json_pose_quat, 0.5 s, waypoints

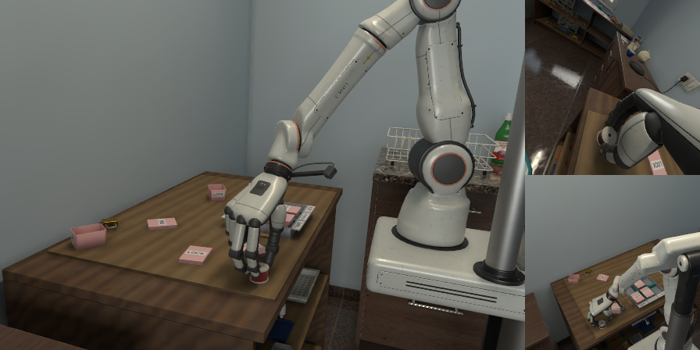R 411 214 47, 0 0 -100, 33 94 0, 37, tips 22 36 177, 34 94 178, 9 94 178, -14 57 93, -31 56 84. Base. Camera 153 1012 459, 30 -92 -25, -95 -32 4
{"arm": {"position": [0.411, 0.214, 0.047], "rotation": [0.000, -0.168, -0.986, 0.002], "gripper": 0.037, "thumb": [0.022, 0.036, 0.177], "index": [0.034, 0.094, 0.178], "middle": [0.009, 0.094, 0.178], "ring": [-0.014, 0.057, 0.093], "little": [-0.031, 0.056, 0.084]}, "base": [0.000, 0.000, 0.000]}

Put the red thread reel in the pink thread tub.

{"arm": {"position": [0.411, 0.211, 0.076], "rotation": [0.001, -0.173, -0.985, 0.002], "gripper": 0.022, "thumb": [0.022, 0.040, 0.177], "index": [0.034, 0.091, 0.177], "middle": [0.009, 0.092, 0.178], "ring": [-0.014, 0.057, 0.088], "little": [-0.030, 0.056, 0.079]}}
